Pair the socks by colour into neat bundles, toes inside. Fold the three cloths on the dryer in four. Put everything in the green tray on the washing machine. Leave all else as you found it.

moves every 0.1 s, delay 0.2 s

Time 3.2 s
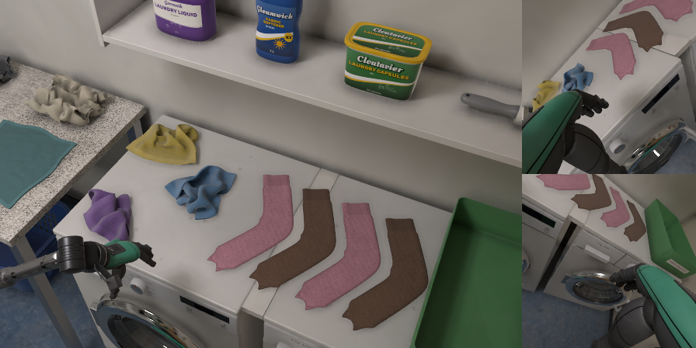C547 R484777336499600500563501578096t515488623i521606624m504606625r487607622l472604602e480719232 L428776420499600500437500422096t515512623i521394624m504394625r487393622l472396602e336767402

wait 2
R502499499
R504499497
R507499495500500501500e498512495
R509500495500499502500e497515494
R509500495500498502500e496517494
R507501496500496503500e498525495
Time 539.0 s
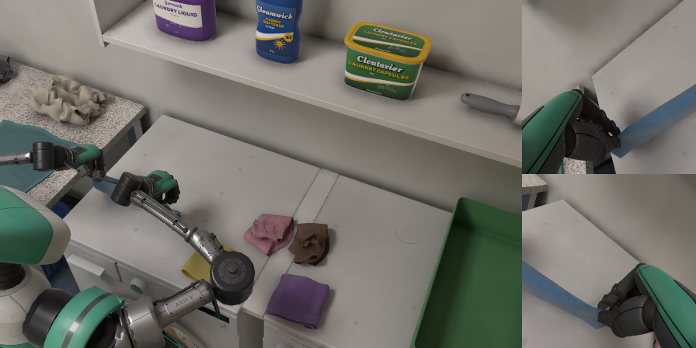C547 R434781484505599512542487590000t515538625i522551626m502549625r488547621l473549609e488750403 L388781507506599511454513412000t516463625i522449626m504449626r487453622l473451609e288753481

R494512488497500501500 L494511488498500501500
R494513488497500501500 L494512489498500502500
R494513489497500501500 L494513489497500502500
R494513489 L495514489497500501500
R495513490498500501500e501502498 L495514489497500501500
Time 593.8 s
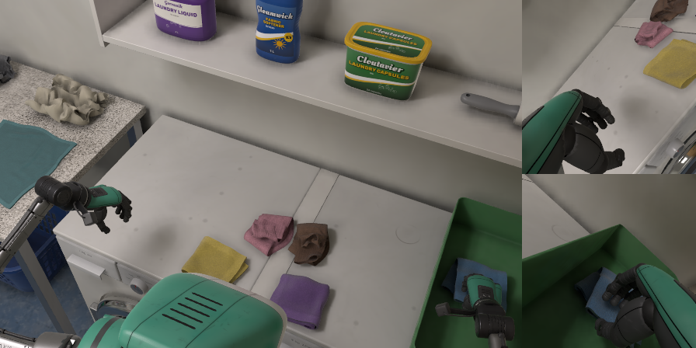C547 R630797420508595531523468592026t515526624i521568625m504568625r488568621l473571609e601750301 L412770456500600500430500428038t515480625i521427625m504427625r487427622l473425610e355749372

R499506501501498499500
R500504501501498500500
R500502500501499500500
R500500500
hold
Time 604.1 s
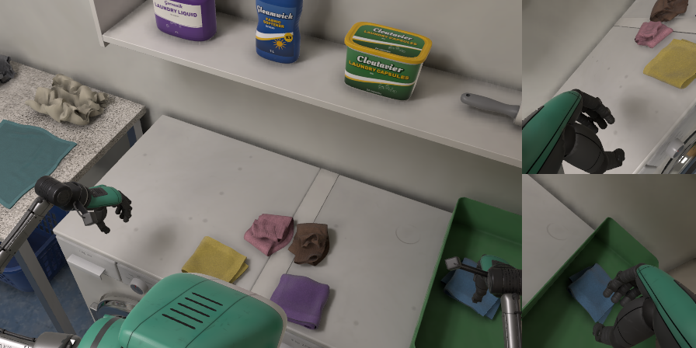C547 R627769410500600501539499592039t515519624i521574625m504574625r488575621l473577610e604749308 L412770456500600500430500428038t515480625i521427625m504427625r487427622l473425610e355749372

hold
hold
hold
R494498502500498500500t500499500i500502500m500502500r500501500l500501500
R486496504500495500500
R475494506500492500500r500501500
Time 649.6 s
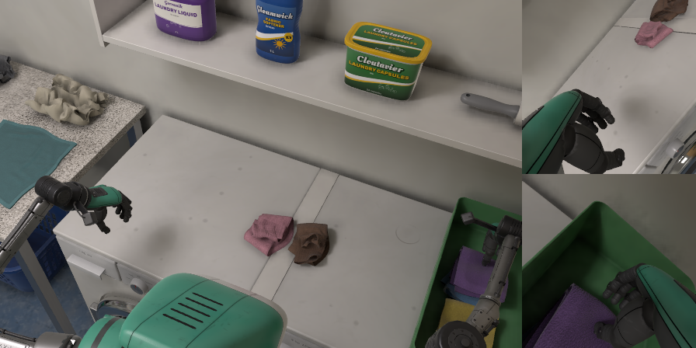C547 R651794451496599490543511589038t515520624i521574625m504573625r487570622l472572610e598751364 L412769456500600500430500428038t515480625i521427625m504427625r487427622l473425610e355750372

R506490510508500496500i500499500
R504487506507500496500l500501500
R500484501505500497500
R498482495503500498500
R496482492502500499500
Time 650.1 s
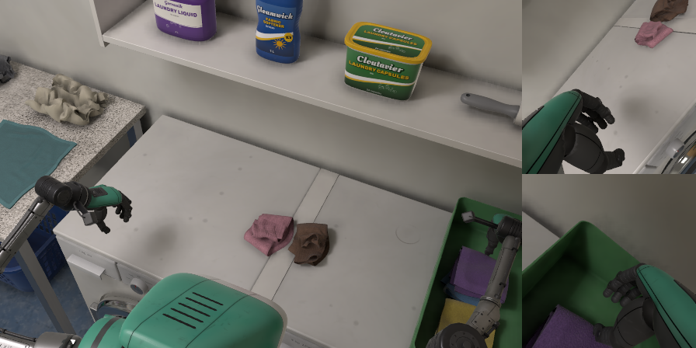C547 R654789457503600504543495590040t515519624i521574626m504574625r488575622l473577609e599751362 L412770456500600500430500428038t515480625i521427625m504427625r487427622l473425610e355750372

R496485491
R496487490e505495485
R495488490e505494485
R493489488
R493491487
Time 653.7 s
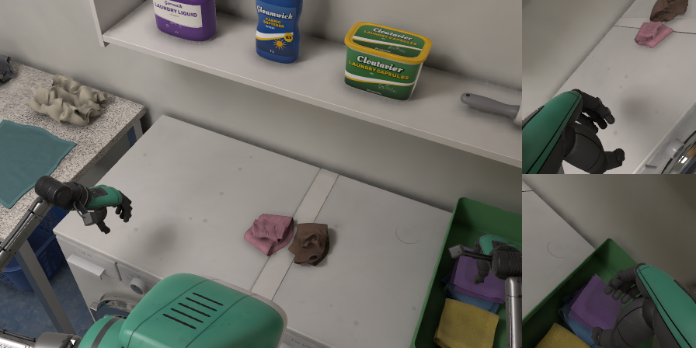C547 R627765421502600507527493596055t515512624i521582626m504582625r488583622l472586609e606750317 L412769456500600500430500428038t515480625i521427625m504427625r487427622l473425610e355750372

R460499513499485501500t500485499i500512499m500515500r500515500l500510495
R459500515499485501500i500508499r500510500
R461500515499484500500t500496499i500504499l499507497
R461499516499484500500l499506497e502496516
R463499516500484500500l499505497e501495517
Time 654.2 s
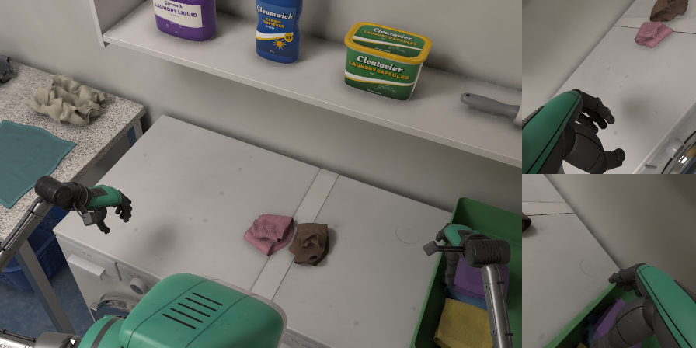C547 R608764427500600505503495600096t515489623i521605625m504605626r487607622l473598605e606750322 L412769456500600500430500428038t515480625i521427625m504427625r487427622l473425610e355750372

R464500516500484500500e500495518
R465503515499483500500
R465503516499483500500
R466504516500483500500
R467504515500483500500
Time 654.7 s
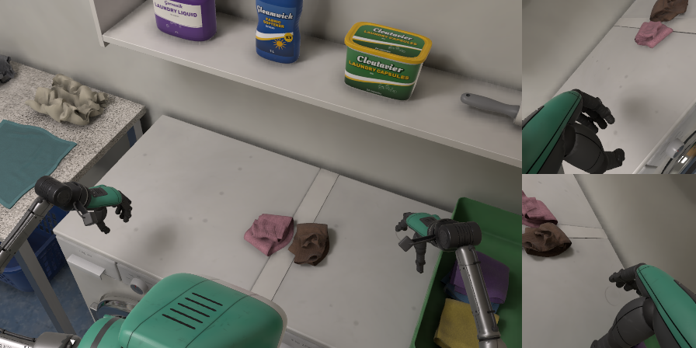C547 R590765435499600504474496597096t515488623i521606624m504606625r487607622l473602604e606748332 L412770456500600500430500428038t515480625i521427625m504427625r487427622l473425610e355749372

R467504515500483501500
R467504516500483500500
R466505516500483500500e494497527
R465505517500482500500e492496529
R465505517500483500500
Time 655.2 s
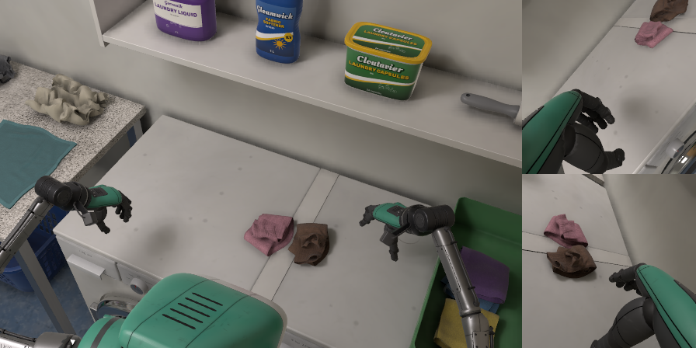C547 R571767444498600503444497583096t515488623i521606624m504606625r487607622l473601604e604747347 L412770456500600500430500428038t515480625i521427625m504427625r487427622l473425610e355749372

R465505518500483500500
R465507518500483500500
R465507519500483500500
R465507520500484500500
R468506519500485500500e481500531
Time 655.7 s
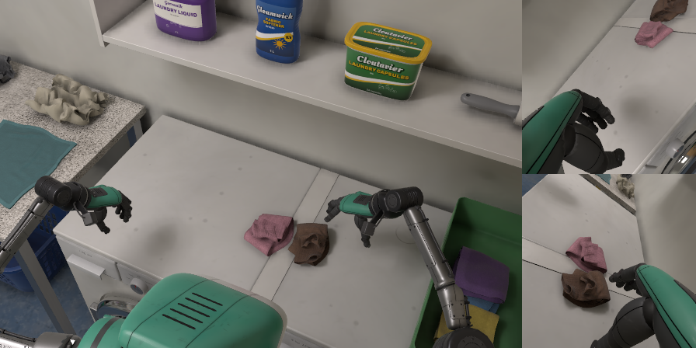C547 R555770452498600502424497565096t515488623i521606624m504606625r487607622l473601604e600747359 L412770456500600500430500428038t515480625i521427625m504427625r487427622l473425610e355749372

R472505516501487500500e483499525
R479504512501490500500e486499519
R484503508500493501500
R492502504500496500500
hold
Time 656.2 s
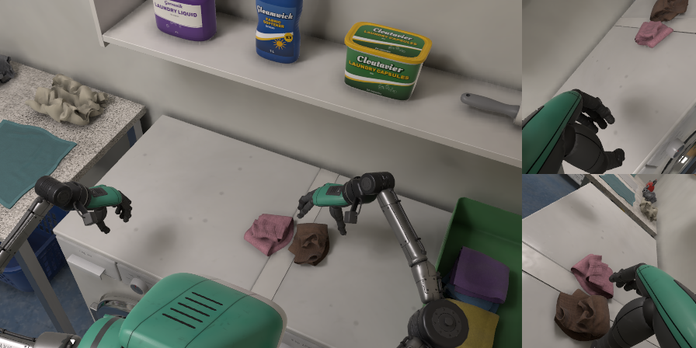C547 R540773460497600501411497545096t515488623i521606624m504606625r487607622l473601604e590747375 L412769456500600500430500428038t515480625i521427625m504427625r487427622l473425610e355750372

hold
hold
R497499501t500505501i500495501m500495500r500494500l500494503
R492500504499500499500t500510501i500489501m500489500r500488500l500490505
R486500507499499498500t500512501i500488501m500488500l500489504
R482501508498498496500t500513500i500489500m500488500r500490499l500496502
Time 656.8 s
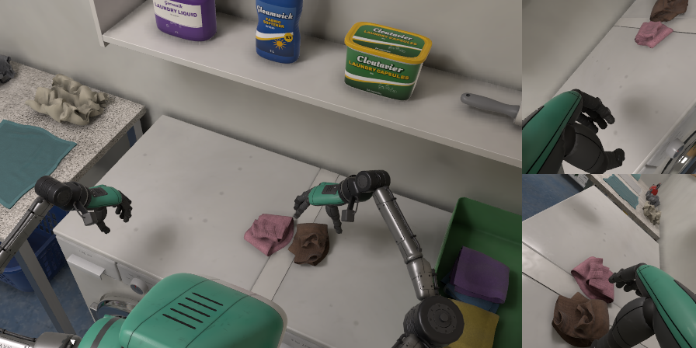C547 R539773461497600501410497544096t515491624i521602625m504603625r488603622l473597606e589748376 L412769456500600500430500428038t515480625i521427625m504427625r487427622l473425610e355750372

R478501510498498496500t500503500i499500500m501500500l500501500
R476502511498499495500t500506500i500497500m500498500r500493500l500499500
R475504511498499495500t500503500i500498500m500497500r500498500l500497501
R475505511498498495500t500505500r500496500
R476505511498498495500i500496500m500495500e476493516
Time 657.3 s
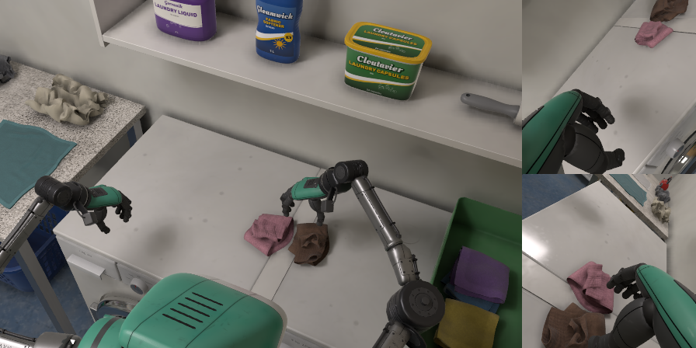C547 R529774466504600498409505542072t515505624i521591626m504592625r488589621l473589609e581746384 L412770456500600500430500428038t515480625i521427625m504427625r487427622l473425610e355750372

R477505511499498495500i500501500m500499500e476492515
R477505510499498495500t500508500i500497500m500498500
R477507510498498495500t500501500i500499500m500498500
R477508510498499495500t500503500
R476509510498499494500t500496500i500499500l499502499
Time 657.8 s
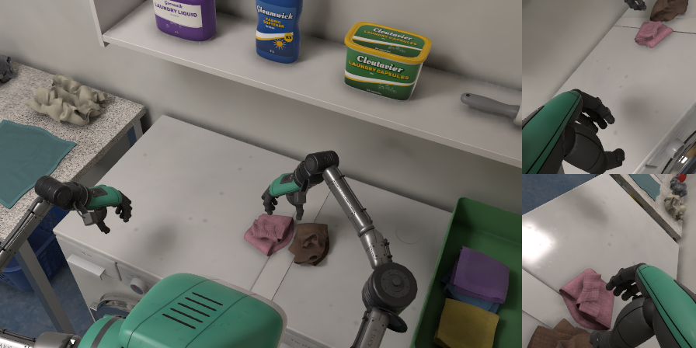C547 R517778471514599494409515538060t515512624i521587626m504586626r488586621l473587610e566743393 L412769456500600500430500428038t515480625i521427625m504427625r487427622l473425610e355750372

R475511511498498494500t500497500
R475514511498498494500
R479517509498498494500
R483518507499499495500
R489519505499499497500
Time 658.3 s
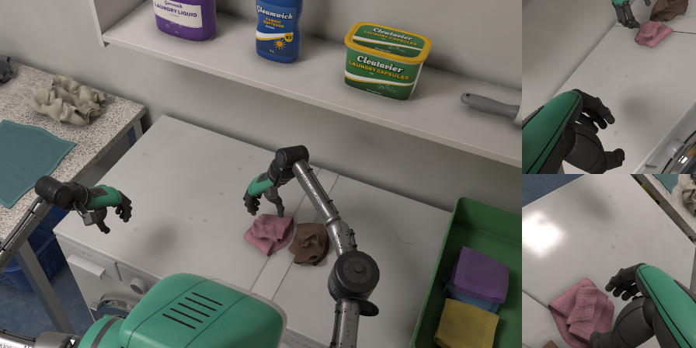C547 R505784476524597490410526534062t515508624i521586626m504585626r488586621l473585610e548743400 L412770456500600500430500428038t515480625i521427625m504427625r487427622l473425610e355750372

R494521503
R498521502
R499520501
R500516500
R500512500
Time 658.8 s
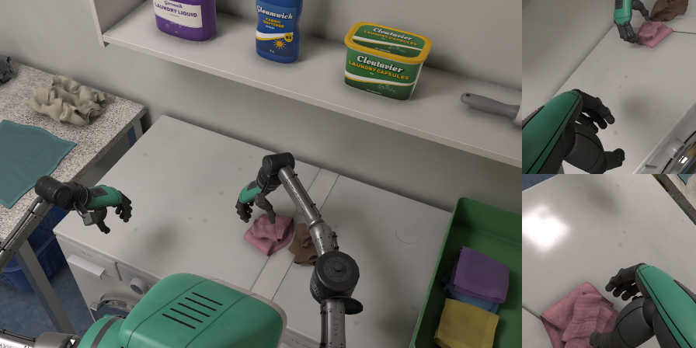C547 R502793478527596490410529533062t515508624i521586626m504585626r488586621l473585610e542747401 L412770456500600500430500428038t515480625i521427625m504427625r487427622l473425610e355750372

R500506500
hold
hold
R500499499
hold
hold
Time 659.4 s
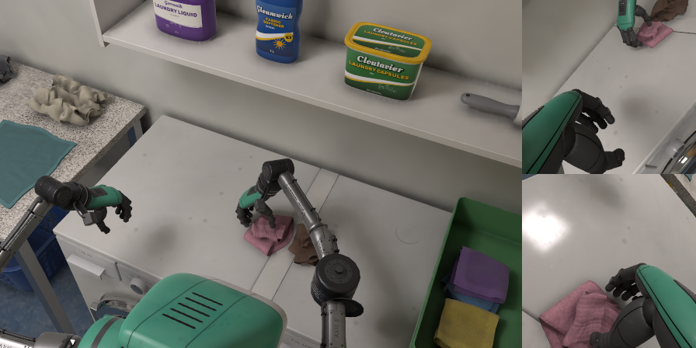C547 R502798478527596490410529533062t515508624i521586626m504585626r488586621l473585610e543749401 L412770456500600500430500428038t515480625i521427625m504427625r487427622l473425610e355750372

R500501500
R500503500
R500505500e500499500
R500506500
R500505500
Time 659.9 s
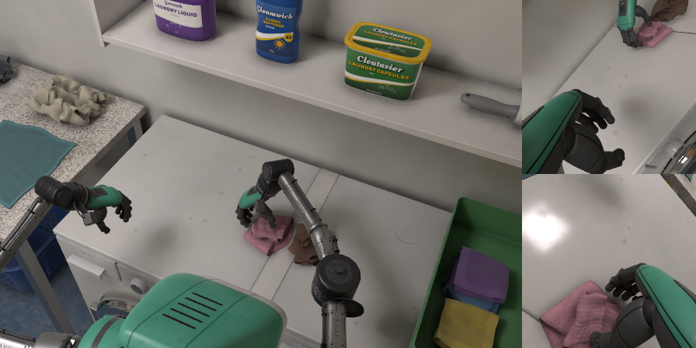C547 R502798478527596490410529533062t515508624i521586626m504585626r488586621l473585610e543750401 L412770456500600500430500428038t515480625i521427625m504427625r487427622l473425610e355750372

R500505499
R501505500
R500505500
R500504500
R500503500
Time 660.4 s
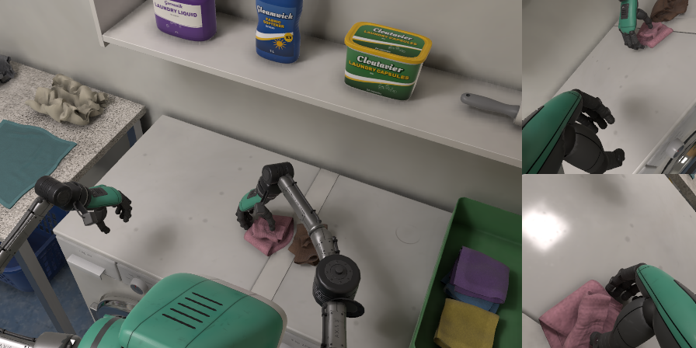C547 R502801478527596490410529533062t515508624i521586626m504585626r488586621l473585610e543750401 L412770456500600500430500428038t515480625i521427625m504427625r487427622l473425610e355749372

R500503500
R500504500
R500500500
hold
hold
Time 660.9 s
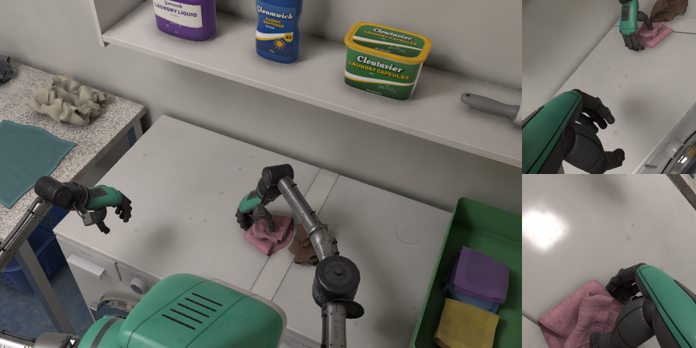C547 R501802478526596490410528533062t515508624i521585626m504585626r488586621l473585610e543751401 L412769456500600500430500428038t515480625i521427625m504427625r487427622l473425610e355749372

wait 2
R501500500
Rt500503500i500498500m500497500r500497500l499503499
R502500499t500505500i500496500m500495500r500495500l499501499
R503500499m500495500r500495500l499501499
R503500499t500505500i500495500m500495500r500495500l499501499
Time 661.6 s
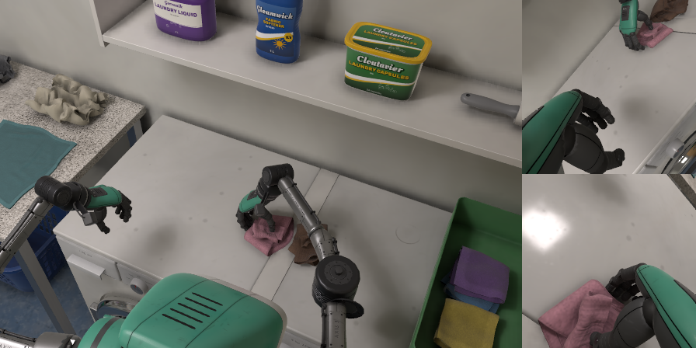C547 R502802478527596490410529533058t515510624i521583626m504583626r488583621l473585610e544751401 L412770456500600500430500428038t515480625i521427625m504427625r487427622l473425610e355749372

R503500498t500504500i500495500m500495500r500495500l499503498
R503500498t500504500i500495500m500495500r500495500l499503498
R503501499t500504500i500495500m500494500r500495500l499508498
R503502499t500504500i500494500m500494500r500495500
R504502499t500504500i500494500m500494500r500495500
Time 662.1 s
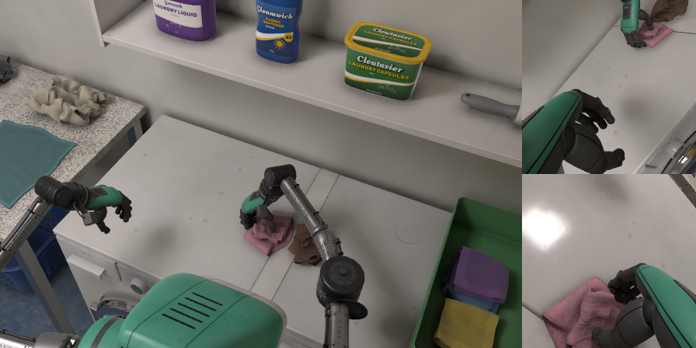C547 R503802477527596490410529533046t515515624i521577626m504576626r488576621l473583611e546751401 L412770456500600500430500428038t515480625i521427625m504427625r487427622l473425610e355749372

R504502498t500504500i500494500m500494500r500495500
R503501498t500504500i500494500m500494500r500495500
R503501499t500504500i500494500m500494500r500495500
R504501499t500504500i500493500m500494500r500495500
R504501499t500505500i500493500m500494500r500495500
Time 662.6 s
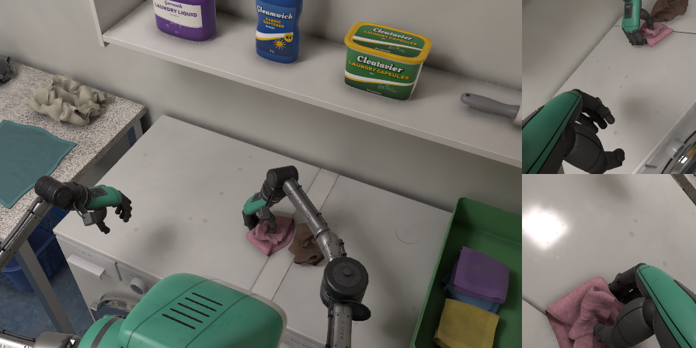C547 R505803477527596490410529533031t515520624i521567626m504565626r488568621l472590609e548751400 L412770456500600500430500428038t515480625i521427625m504427625r487427622l473425610e355749372

R504501499i500493500m500494500r500495500
R503501499t500505500i500493499m500494499r500495500
R503501499t500505500i500492499m500494499r500495500
R502501499t501506500i500493500m500494500r500495500
Rt501507500i500494500m500495500r500495500
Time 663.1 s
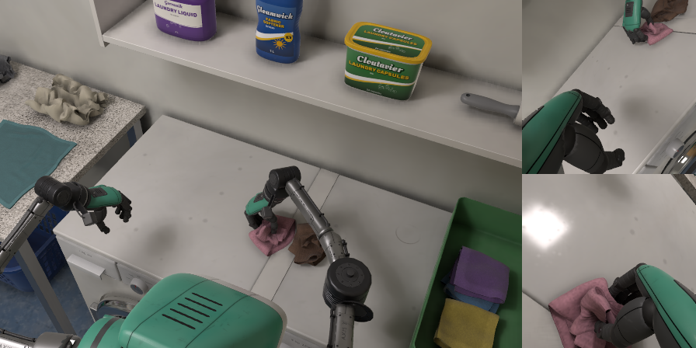C547 R506803476527596490410529533019t514524625i521558626m504558626r488561622l472590609e549751400 L412770456500600500430500428038t515480625i521427625m504427625r487427622l473425610e355749372

Rt501502499i500492498m500494499r500495500
Ri500492498m500493499r500495500
Rm500493499r500494500
Rt501509499i499498499m500499499r500492500
Rt501517497i499495498m500499498
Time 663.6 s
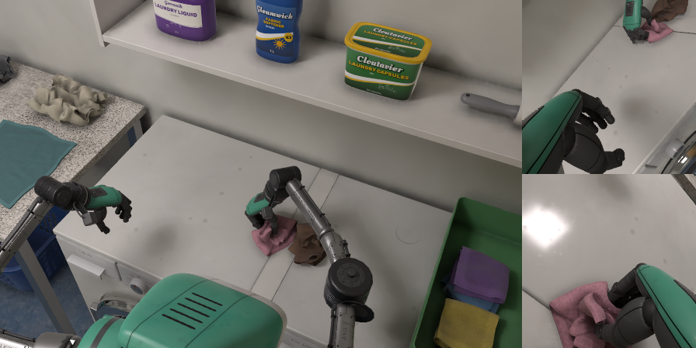C547 R506803476527596490410529533014t514521625i522551626m504551626r488554622l472590609e550751400 L412770456500600500430500428038t515480625i521427625m504427625r487427622l473425610e355749372

Rt502523495i499492496m501497497r500496499
Rt502523494i499490496
hold
hold
hold
hold
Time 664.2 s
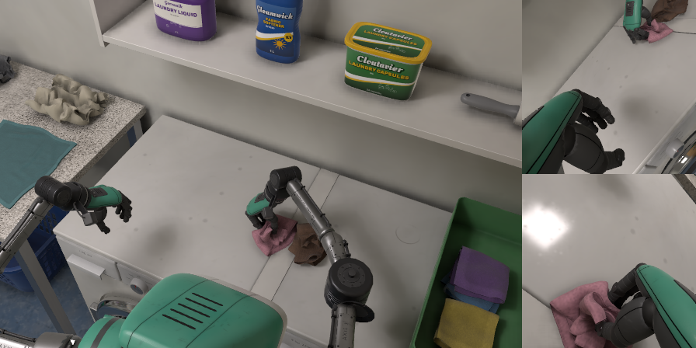C547 R507802476527596490410529533010t514525625i521550625m505551625r487548622l472590609e550751400 L412769456500600500430500428038t515480625i521427625m504427625r487427622l473425610e355749372

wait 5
R500501500
R499498501500500500500
R497495501
R496490501500500499500
R495485501m500495498
R496480500500500499500
R497478498t502521495
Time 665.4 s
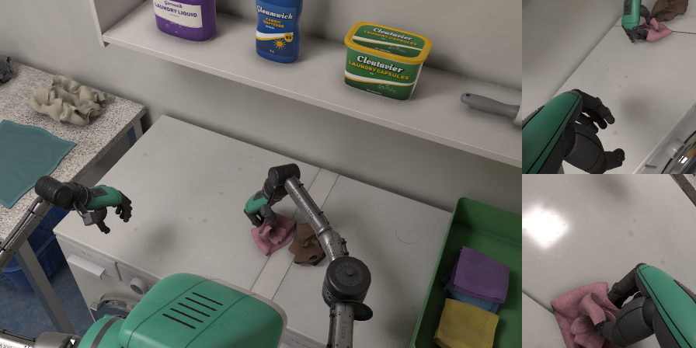C547 R506800476528595490411530533009t514526624i521550625m505551625r487548622l472590609e549750400 L412770456500600500430500428038t515480625i521427625m504427625r487427622l473425610e355750372

R499476495500501499500i499490496
R500475494500502500500
R502476493500503500500t502521494m500494498
R502477492500503500500i498489496
R503478492500504500500
